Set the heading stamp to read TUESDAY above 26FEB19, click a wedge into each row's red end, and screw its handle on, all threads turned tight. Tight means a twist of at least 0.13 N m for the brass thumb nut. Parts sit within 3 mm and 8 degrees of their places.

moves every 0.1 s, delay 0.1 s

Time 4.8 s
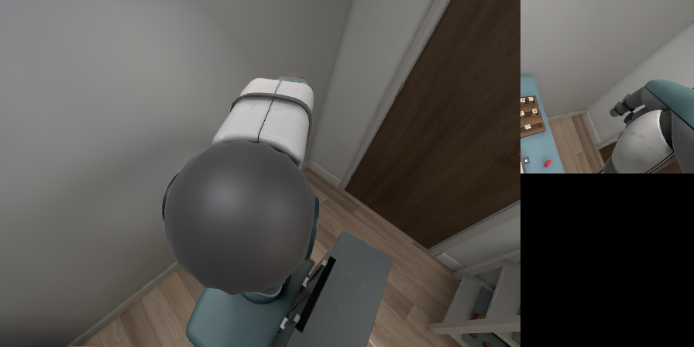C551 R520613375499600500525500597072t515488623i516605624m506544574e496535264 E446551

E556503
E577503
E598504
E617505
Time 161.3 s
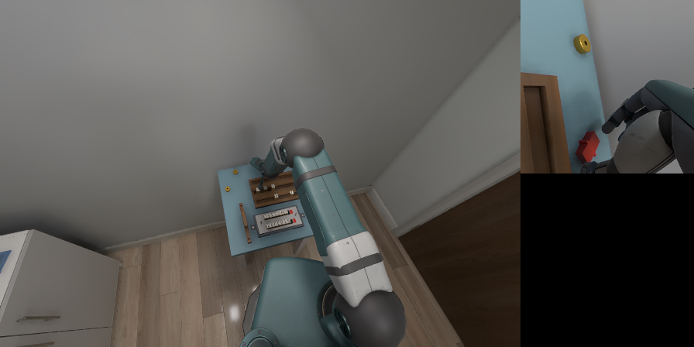C556 R501721400526591533428495570024t515520624i515574626m506544574e523595325 E514556

Rt500504500i500494500
Rt501504500i500494500
Rt501505500i500494500
Rt501503499i500496499
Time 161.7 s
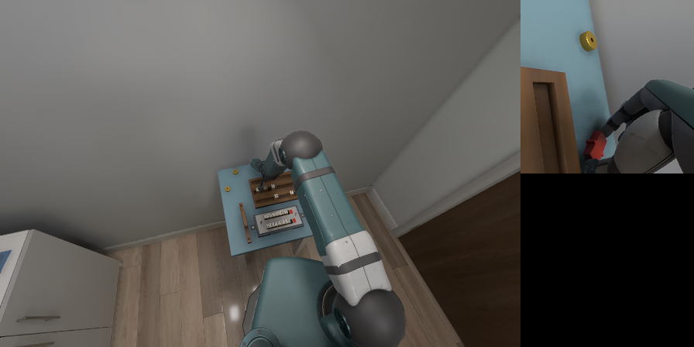C556 R501723400526591533428496570018t514523625i515568626m506544574e523597326 E514556

Rt501508498i501492497m500500498
Rt502513497i502487496m500500497
R500499500t501510498i501492498
R500492500t501506499i500496499m500500497
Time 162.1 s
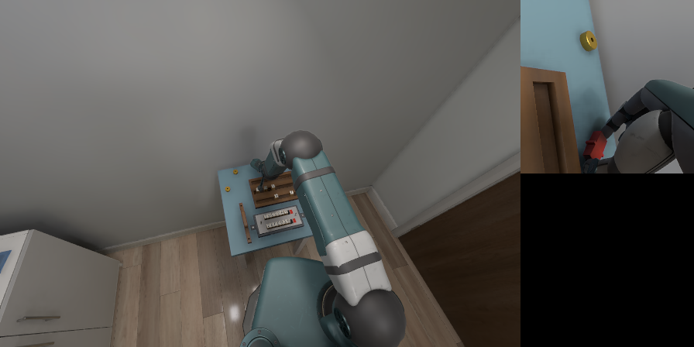C556 R501723400526591533428496570017t514523624i516566625m506544572e523597326 E514556

R500483500500501501500m500500497
R501473499499502501500m500500497
R504467497496503502500m500500497
R509466495491509505500t501507499i501494499m500500497
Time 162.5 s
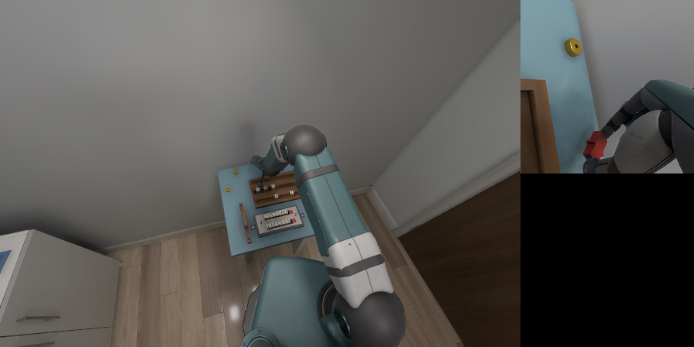C556 R501715400526591531430496571017t515524624i515567625m507544568e524591325 E514556

R515470492484517508500t501506499m500500497
R523479487477527511500t501507499i501493499
R530489483472535513500t501508498i501491498m500501498
R534496481470541512500t500510498i501490498m500501498
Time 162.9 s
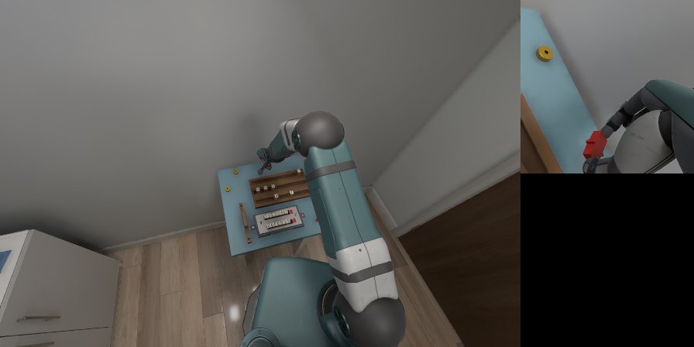C556 R508704394517598499454509588017t515524624i515567626m507544565e528579321 E514556

R536500480470545510500t501511498i502489497
R537502478470548507500t501512498i502488497
R537503477471549504500t501513497i502487496m500500499
R537503476471549501500
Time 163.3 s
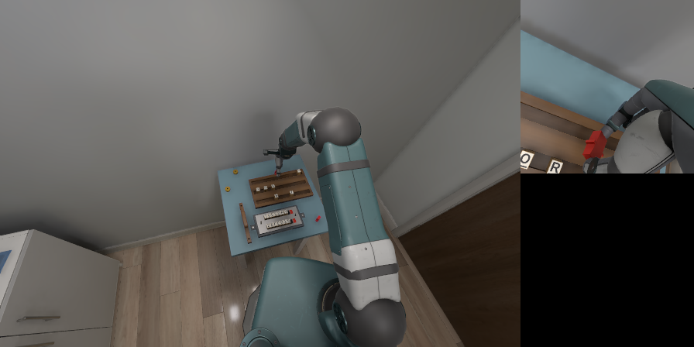C556 R522704383487589455512546588017t515524624i516567625m507545563e536578322 E514556

R537503474472549497500
R536503473472549494500i501488497
R535502472472549490500
R533502471472547487500
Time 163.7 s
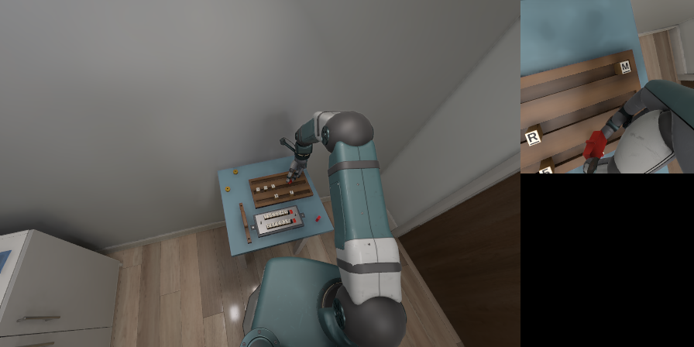C556 R536704372453569445563570534017t515524624i515566625m507545563e545583325 E514556

R532502471472545484500
R530502471471543481500
R529503471470541478500
R527509473470537476500
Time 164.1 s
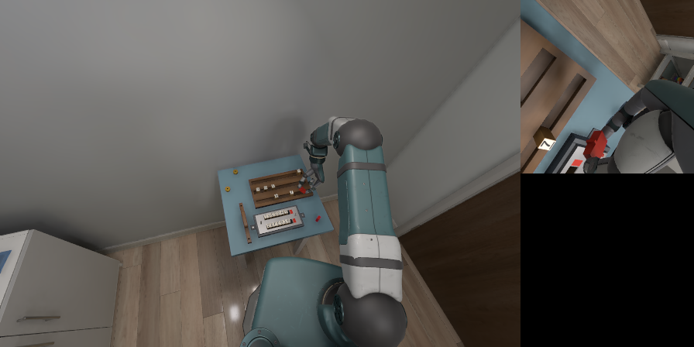C556 R549704360436563456577550460017t515524624i515567625m507545563e554591328 E514556

R525515475472531477500
R520522480477523480500
R514526486483516485500
R507527492490508492500
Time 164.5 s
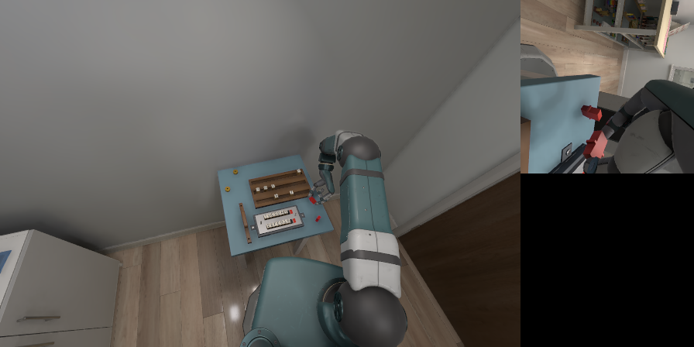C556 R560711351438567459559505420017t515524624i515567625m507545563e562607331 E514556

R502525497496503497500
R500518499t500510497i502489497
R500511499t500506499i502493499
R500505500500500500500t500505499i501495499m500500501
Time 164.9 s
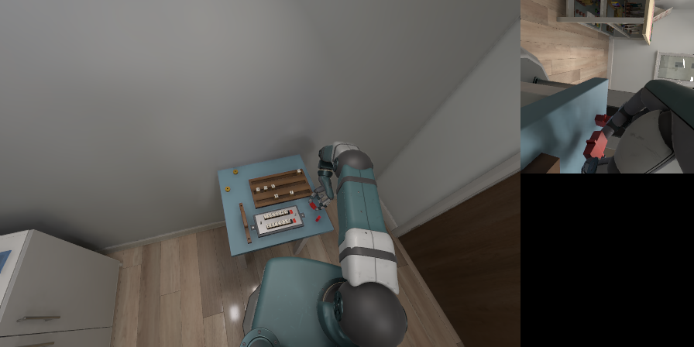C556 R561720349440567457555497417017t514524624i515567625m507545563e563620331 E514556

hold
Rm500499502
hold
hold
R500502500
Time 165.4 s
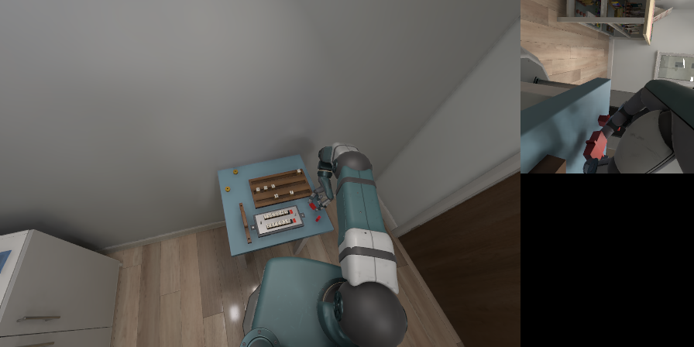C556 R561721349440567457555496417017t514524624i515567625m507544565e563621331 E514556

R500504500
R500505500
R500505500
hold
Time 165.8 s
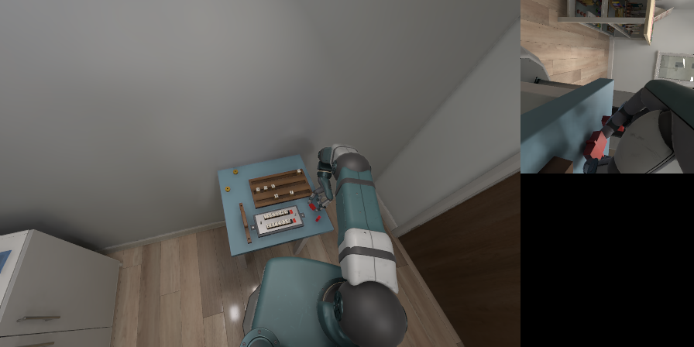C556 R561722349440567457555496417017t514524624i515567625m507544565e563623331 E514556

hold
hold
Rt500503500i500497500
Rt500499500i500499500
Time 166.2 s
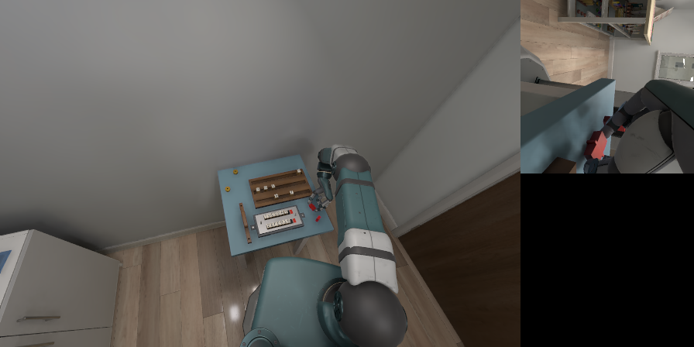C556 R561723349440567457555497417017t514524624i515567625m507544565e563624331 E514556

Rt500498500i500502500
Rt500496500i500504500
Rt500493500i500509500m500500502
Rt501495500m500499506
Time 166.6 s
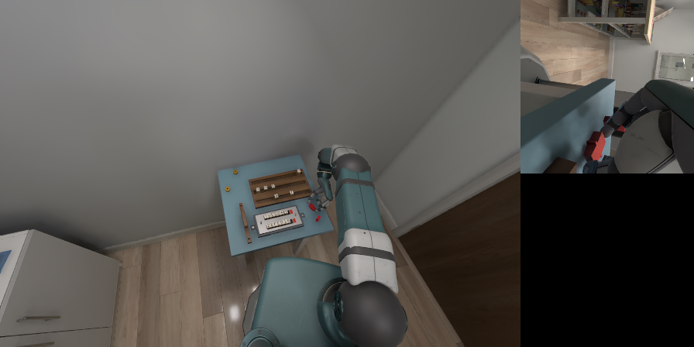C556 R561723349440567457555497417021t514521624i515570626m507544565e563624331 E514556

Rt501498500m500499507
Rm500500506
Rm500500504
Rt501500500
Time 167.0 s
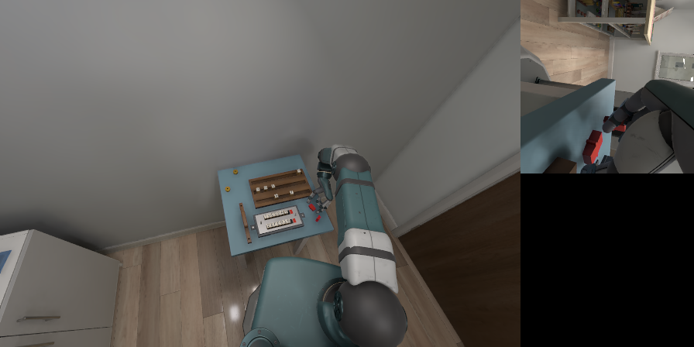C556 R561723349440567457555497417028t514517624i515577626m507543572e563624331 E514556

hold
Rm500500501
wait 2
R500495500
R500487500
R501478499502499501500
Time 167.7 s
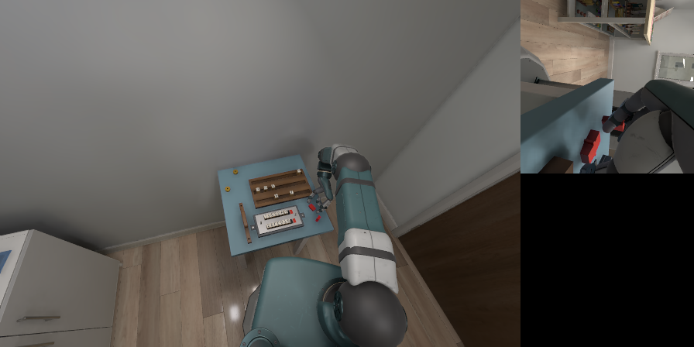C556 R561721349440567457555497417028t515517624i515577626m507543574e563623331 E514556

R501471497506497504500
R501468495513494509500
R502469493520489514500
R502476491527483517500
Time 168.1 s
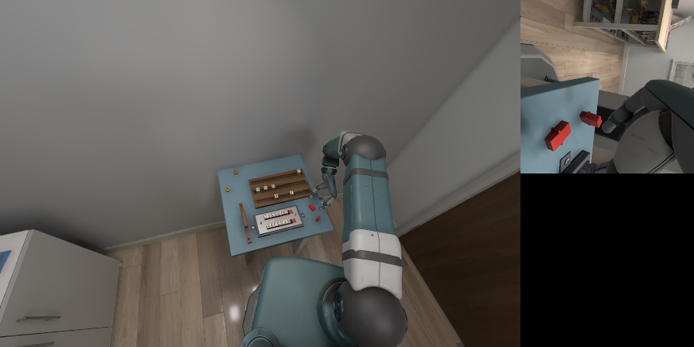C556 R562709348436567463560513421028t515517624i515577626m507543574e564605330 E514556

R502487489532477517500
R502494488534473515500
R502497489535469512500
R501499489534466508500
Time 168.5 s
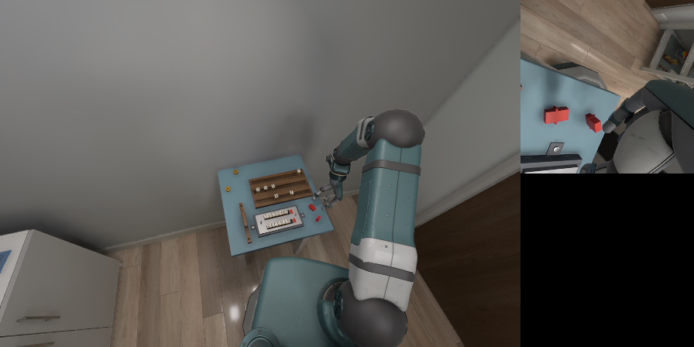C556 R563704344432567471572558463028t515517624i515577626m507543574e566578321 E514556

R500499489533465503500
R499498489532463499500
R499498489531462494500
R499499489530462490500
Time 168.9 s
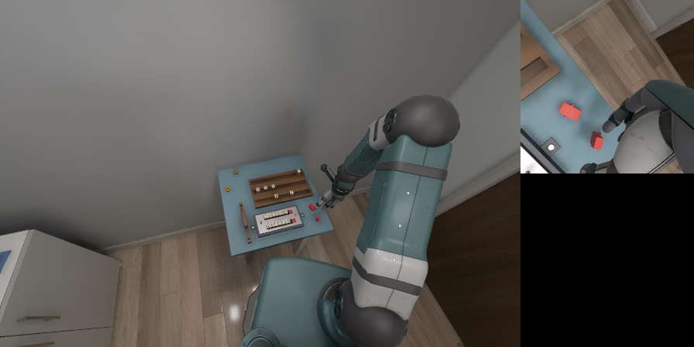C556 R563704339445579472571562533028t515517624i515577626m507543574e565563311 E514556

R499500489528463486500
R499505490524467485500
R499512492518475486500
R499516495512484490500
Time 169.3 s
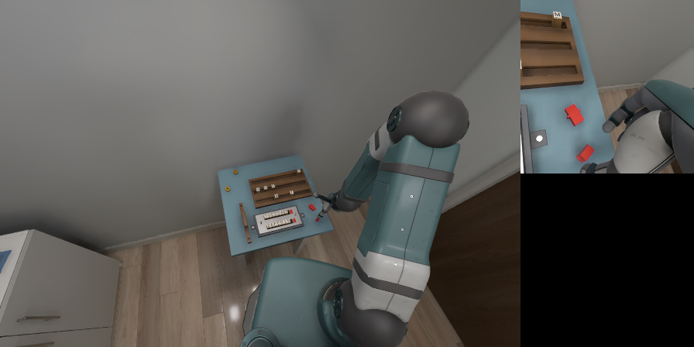C556 R564706335475595484549527583028t515517624i515577626m507543574e564560309 E514556

R499518497507491494500
R499515499
R500510500
R500505500
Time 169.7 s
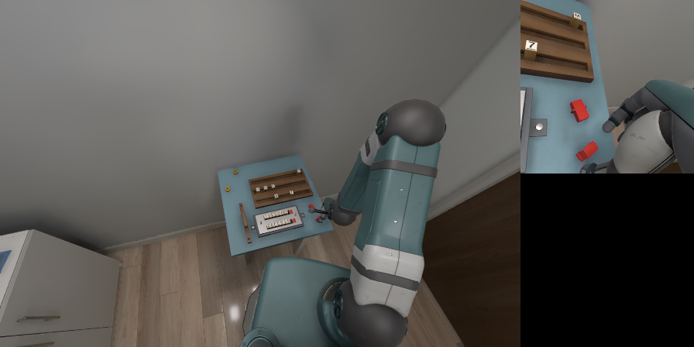C556 R564712334484598490541516590028t515517624i515577626m507543574e565568315 E514556

R500502500
hold
hold
R500504500t500505500i500494499
R500508500
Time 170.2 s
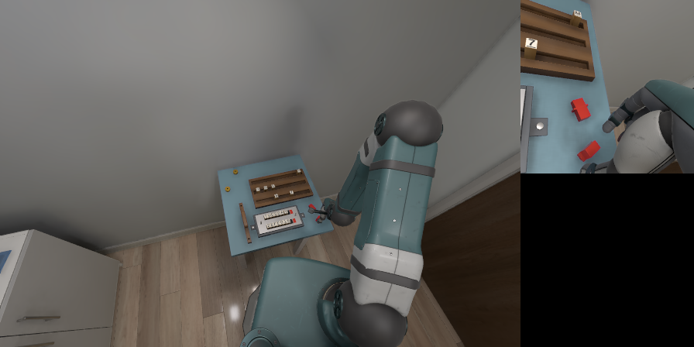C556 R564713334483598490541516590028t515517624i515577626m507543574e566569316 E514556

R501512500i500494500
R501513500t500504500i500496500
R500510500t500503500i500496500
R500505500t500504500i500495500
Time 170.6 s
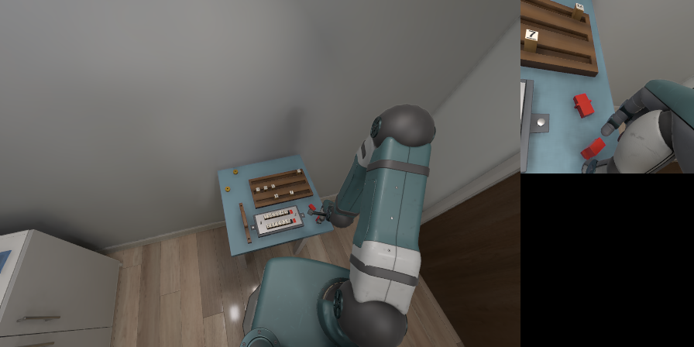C556 R564718334483598490541516590020t515522624i515571625m507543574e566574319 E514556

Rt500504500i500495500
Rt500504500i500496500
Rt500504500i500495500
Rt500504500i500495500
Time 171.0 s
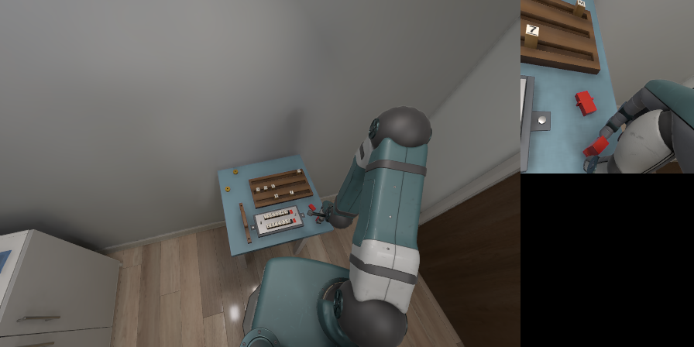C556 R564719334483598490541516590013t515526624i515565625m507543574e567575319 E514556

Rt499504500i500495500
Rt500504500i501495500
R500497500t500502499i500497499
R500491500t501509498i501491497m500500498
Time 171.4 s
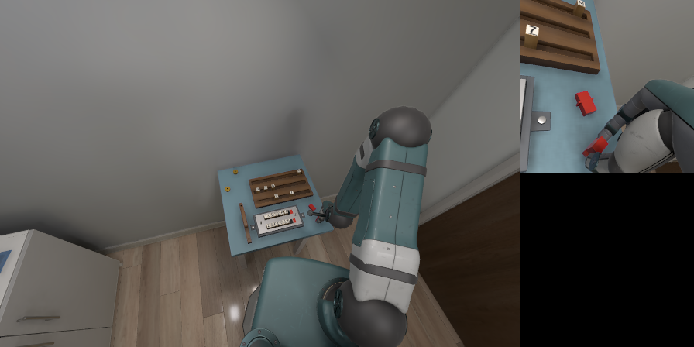C556 R564719334483598490541516590008t515530625i515561626m507543574e567575319 E514556

R500482500t502515495i503485494m500500497
R500474500t502517495i503484494
R498471500499505503500i503484494m500500497
R496474501497511507500t502516495m500500497
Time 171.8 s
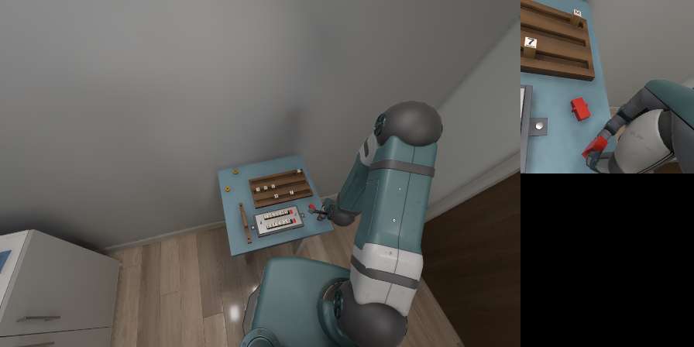C556 R564712334483598490541516590005t515531624i516559625m507543572e565568315 E514556

R493482503493519512500m500500497
R490491504490527515500m500500497
R488497504488534517500
R486500504486538516500t503516495m500500497
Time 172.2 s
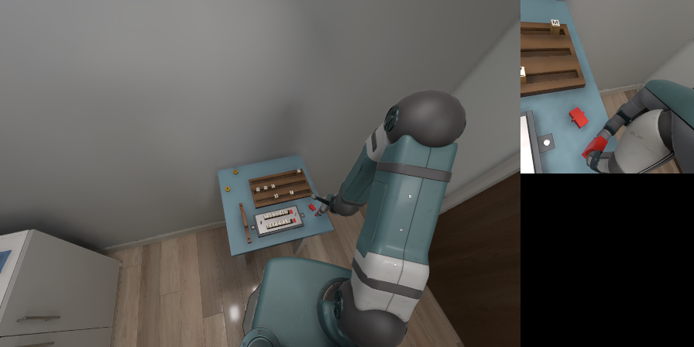C556 R561704335465593488560531574005t515532624i517559625m507543568e563559308 E514556

R484501503484540514500
R483502503483540511500m500500497
R482501503483540507500
R482500503482539503500
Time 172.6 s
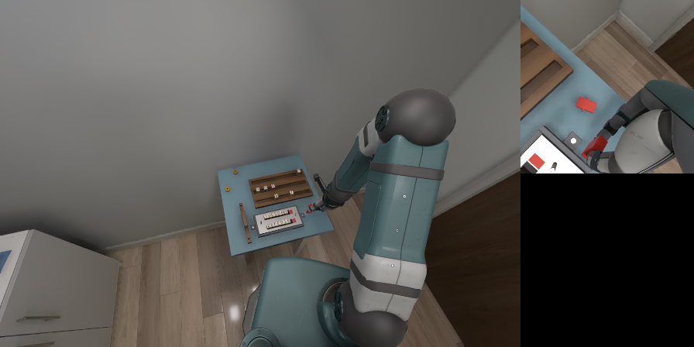C556 R553704336442582496579557522005t515532624i517559625m507543565e558559309 E514556

R481499503482538500500m500501498
R480499503482537496500
R479499503481536492500
R480499504482535489500
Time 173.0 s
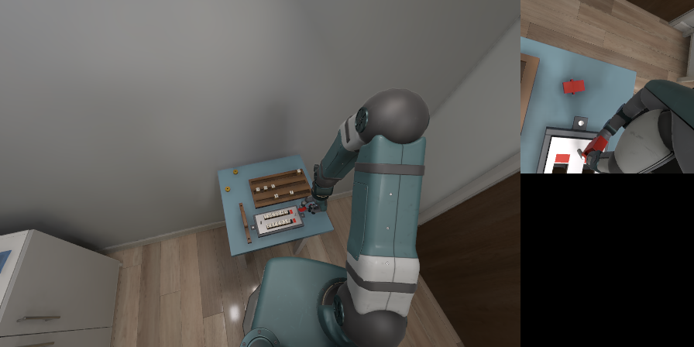C556 R545704338443582508574555462005t515532624i517559625m507544563e551561312 E514556

R479499505483534485500
R480499505484531483500
R483501504487525483500
R487505503490520485500
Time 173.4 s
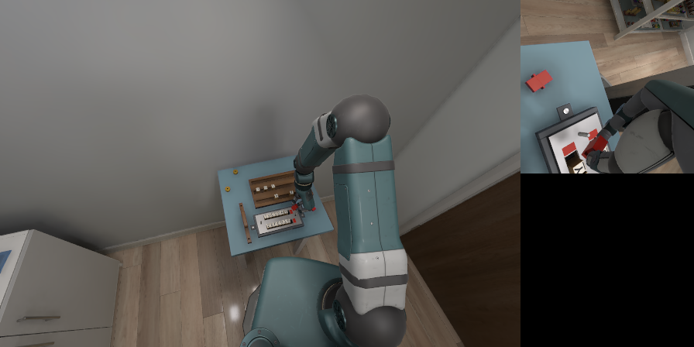C556 R536704340467594509552527419005t515532624i517559625m507544563e540567316 E514556

R493511502494512490500
R497515501497506495500t504516495m500501500
R500516501
R501514500
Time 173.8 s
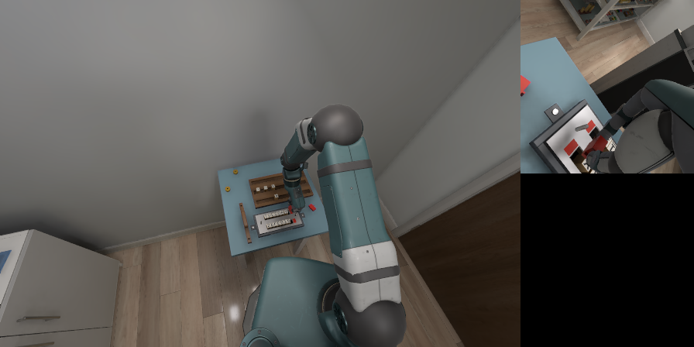C556 R533708341483599504538510408005t515532624i517559625m507545563e535575320 E514556

R501509500
R500504500
R500501500
hold
